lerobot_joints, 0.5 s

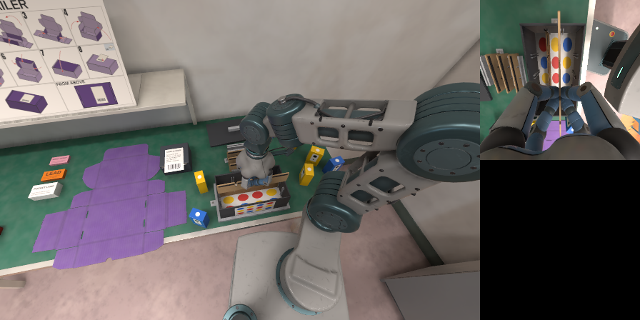R joints 16 -80 -14 137 0 57 -88, 320 163 174, 0 0 -100, -89 46 0, 4, tips 0 -12 156, 11 0 156, 0 11 156, -11 0 156. Torso joints 584. Base. Head 6 56. Camera 10 171 744, 56 6 -83, 11 -99 0
{"j1.pos": 16.1, "j2.pos": -80.5, "j3.pos": -14.4, "j4.pos": 136.8, "j5.pos": 0.1, "j6.pos": 57.4, "j7.pos": -88.3, "grip.pos": 2, "thumb_x.pos": 0.0, "thumb_y.pos": -11.7, "thumb_z.pos": 155.8, "index_x.pos": 10.9, "index_y.pos": 0.0, "index_z.pos": 156.5, "middle_x.pos": 0.0, "middle_y.pos": 11.2, "middle_z.pos": 156.3, "ring_x.pos": -11.4, "ring_y.pos": 0.0, "ring_z.pos": 156.4, "t1.pos": 584.0, "forward.pos": 0.0, "left.pos": 0.0, "turn_left.pos": 0.0, "pan.pos": 6.5, "tilt.pos": 55.9}

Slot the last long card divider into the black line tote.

{"j1.pos": 16.1, "j2.pos": -80.3, "j3.pos": -13.7, "j4.pos": 137.7, "j5.pos": -0.8, "j6.pos": 56.2, "j7.pos": -87.5, "grip.pos": 0, "thumb_x.pos": 0.0, "thumb_y.pos": 3.0, "thumb_z.pos": 146.9, "index_x.pos": -14.1, "index_y.pos": 0.0, "index_z.pos": 140.0, "middle_x.pos": 0.0, "middle_y.pos": -11.0, "middle_z.pos": 141.0, "ring_x.pos": 13.3, "ring_y.pos": 0.0, "ring_z.pos": 140.1, "t1.pos": 584.0, "forward.pos": 0.0, "left.pos": 0.0, "turn_left.pos": 0.0, "pan.pos": 6.5, "tilt.pos": 55.9}
